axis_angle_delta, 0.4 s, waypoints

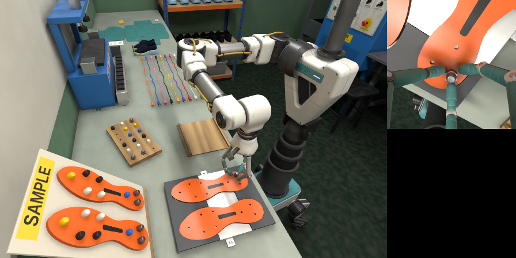R 417 101 876, 0 0 -100, -13 -99 0, 23, tips 0 -17 200, 16 9 200, -15 9 200. Base. Camera 777 452 1529, -34 -66 -67, -90 44 2

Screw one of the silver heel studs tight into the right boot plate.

position: 0.0 0.0 -0.1; rotation: 0.00 0.00 1.00 59.0; gripper: 2.3; thumb: 0.0 0.1 0.0; index: 0.0 0.0 0.0; middle: 0.0 -0.1 0.0
base: 0.0 0.0 0.0
